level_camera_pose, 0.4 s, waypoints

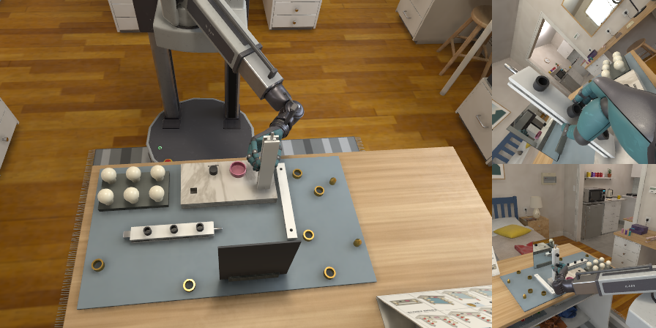R 96 809 552, 9 2 -100, -100 -3 -9, 33, tips 15 20 122, 20 68 123, 4 68 123, -12 69 120, -28 73 108. Base. Camera 973, 4 83 56, 100 -5 0
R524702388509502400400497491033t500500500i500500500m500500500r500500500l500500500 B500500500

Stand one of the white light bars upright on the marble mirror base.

R524704388509502400400497491018t504530490i500483495m501491496r500496499
